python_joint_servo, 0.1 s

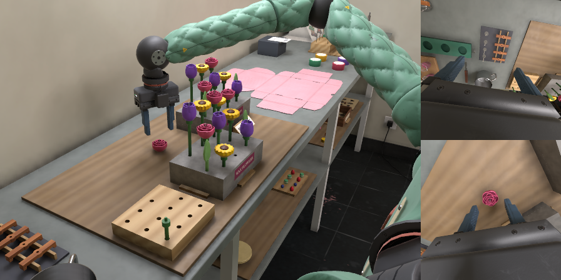R joints 118 33 -114 100 -68 79 -95, 783 -99 80, -1 0 -100, -43 -90 0, 58. L joints 130 55 -111 92 112 -102 35, 766 418 280, 0 0 -100, 0 -100 0, 110. Torso joints 469. Camera 102 621 565, 51 -72 -47, -82 -58 0
right.servo_j([2.065, 0.573, -1.995, 1.739, -1.187, 1.375, -1.654])
right.gripper.move(0.058)
left.servo_j([2.275, 0.961, -1.936, 1.603, 1.962, -1.778, 0.610])
left.gripper.move(0.110)
torso.move(0.469)

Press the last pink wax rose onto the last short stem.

right.servo_j([2.057, 0.575, -1.999, 1.743, -1.197, 1.366, -1.651])
